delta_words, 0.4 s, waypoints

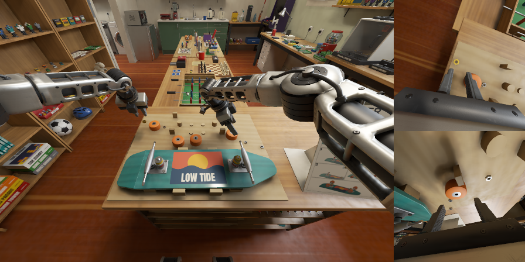R 165 400 428, 57 82 -6, 10 0 99, 68. L -267 383 500, -5 93 36, 99 0 12, 28. Base. Head 0 45. Camera 473, 0 71 71, 100 0 0

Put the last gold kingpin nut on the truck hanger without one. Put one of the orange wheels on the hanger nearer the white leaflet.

R right 0 L left 17 down 38 away 32 cw 2 B500500500 E499500
